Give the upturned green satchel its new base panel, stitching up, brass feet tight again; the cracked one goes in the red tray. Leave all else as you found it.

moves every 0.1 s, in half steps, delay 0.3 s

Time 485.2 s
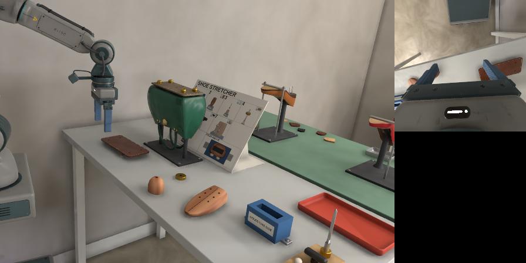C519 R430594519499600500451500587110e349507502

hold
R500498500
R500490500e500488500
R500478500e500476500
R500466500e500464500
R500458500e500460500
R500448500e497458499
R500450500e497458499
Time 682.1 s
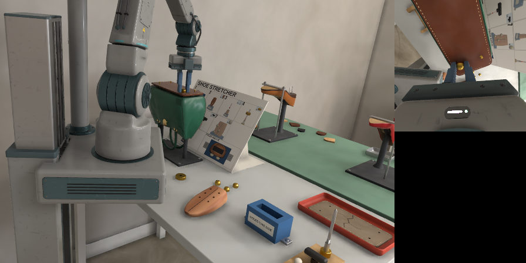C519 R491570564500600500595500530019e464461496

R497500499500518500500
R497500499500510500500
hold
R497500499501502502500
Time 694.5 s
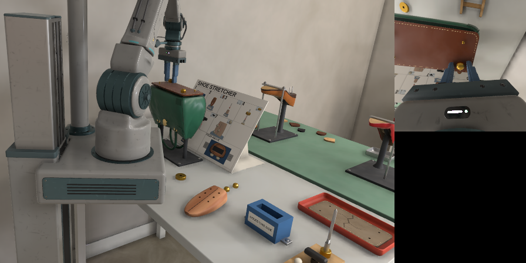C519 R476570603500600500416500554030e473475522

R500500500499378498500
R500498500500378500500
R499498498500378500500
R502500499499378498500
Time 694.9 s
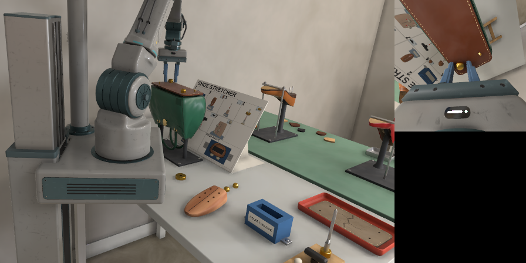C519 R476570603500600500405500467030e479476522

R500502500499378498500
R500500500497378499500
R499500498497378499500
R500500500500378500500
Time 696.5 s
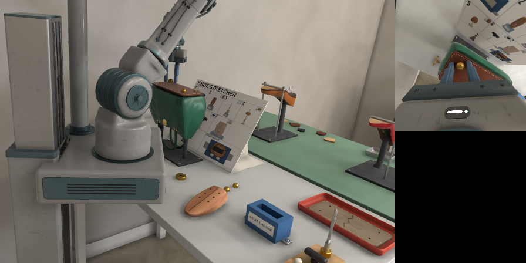C519 R477569603500600500597500474022e500485521

R500500500501622502500
R500498500502622499500
R500498500502622499500
R499498498502622499500
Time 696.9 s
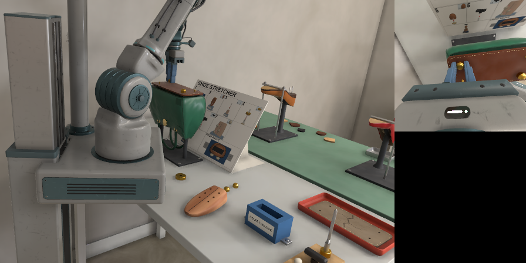C519 R476569603500600500550500414018e493481521

R499498498501622502500
R499498498501622502500
R499498498500622500500
R499498498500622500500
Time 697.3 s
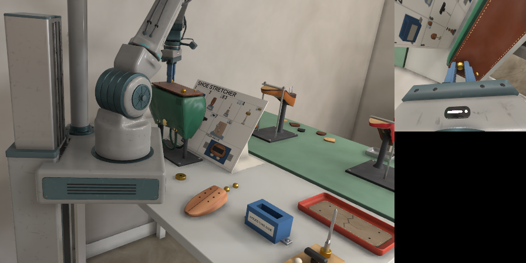C519 R476570603500600500464500407018e485478521

R499498498500622500500
R499498498500622500500
R499498498500622500500
R499498498503622501500
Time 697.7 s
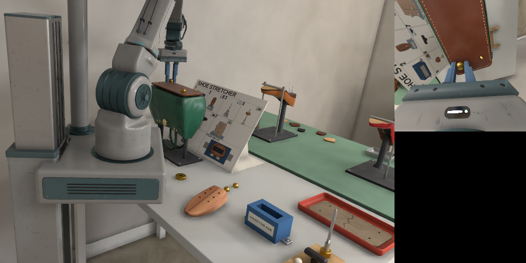C519 R476570603500600500405500470018e479476522

R499498498503622501500
R499498498501622502500
R499498498501622502500
R499498498501622502500
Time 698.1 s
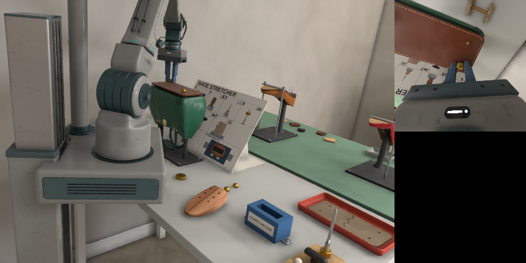C519 R477570603500600500411500546018e472475522

R499498498500622500500
R499498498500622500500
R499498498502622499500
R499498498502606499514
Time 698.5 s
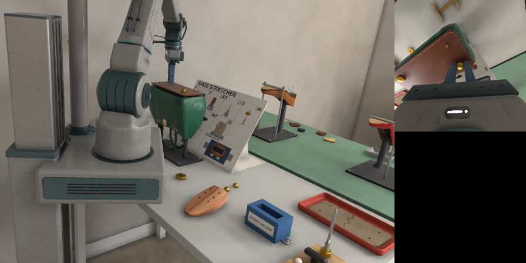C519 R477570603500600500492500600018e467475523

R499498498500522500512
R499498498500432500500
R503500501500386500500
R502500499500378500500
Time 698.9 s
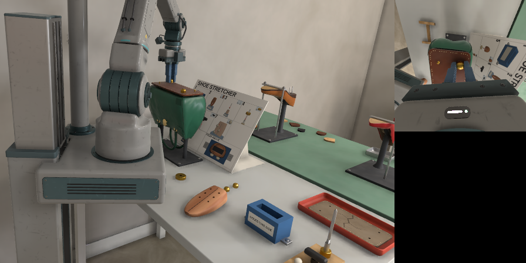C519 R477570603500600500570500572020e461475524

R500500500499378498500
R500498500499378498500
R500500500500378500500
R500500500500378500500
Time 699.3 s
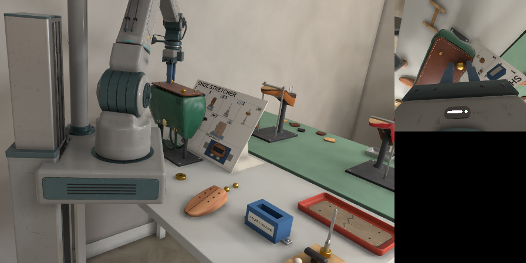C519 R476570603500600500511500599030e466475523

R499500498500378500500
R499500498497378499500
R502500499497378499500
R501500502499378498500
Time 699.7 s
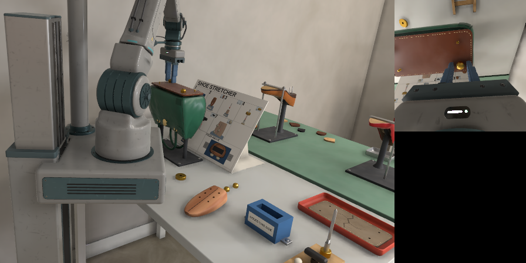C519 R477570603500600501430500571030e472475522

R500500500500378500500
R499500498500378500500
R502500499499378498500
R500500500499378498500
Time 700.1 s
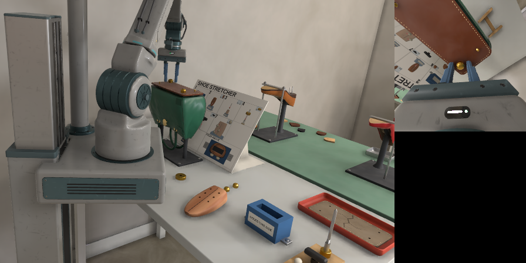C519 R477569603500600500401500489030e478476522

R500500500497378499500
R500500500498378501500e528512500
R500502500500378500500
R500500500500378500500
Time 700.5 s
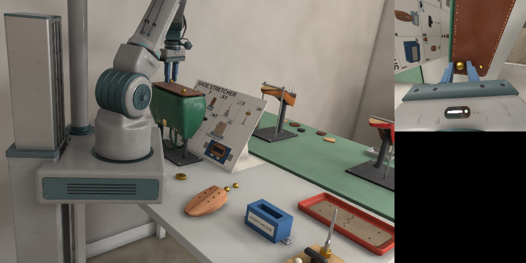C519 R476569603500600500446500416030e485478521

R501500497499378498500
R502500499499378498500
R500500500500378500500
R498500501498386501500
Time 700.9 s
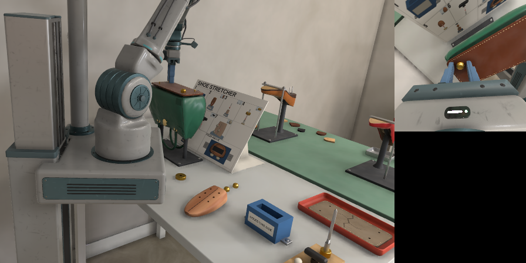C519 R476569603500600500533500405030e491481521

R500500500500428500500
R500500500500474500500
R499500498500496500500
hold
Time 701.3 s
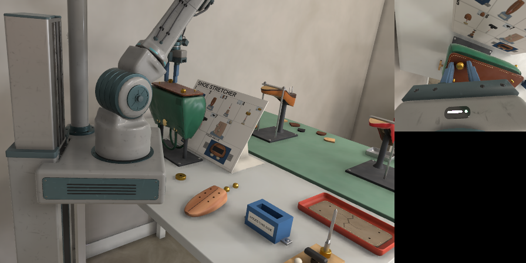C519 R477569603500600500594500465030e499485521

R500500500500508500469
R499500498500550500500
R499500498500596500500
R499500498500618500500
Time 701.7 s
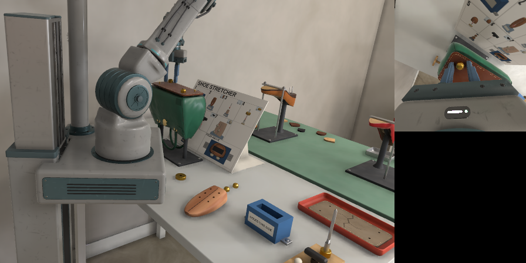C519 R477570603500600500597500476030e500486521

R499500498503622501500
R499498498503622501500
R499498498501622502500
R499498498500622500500
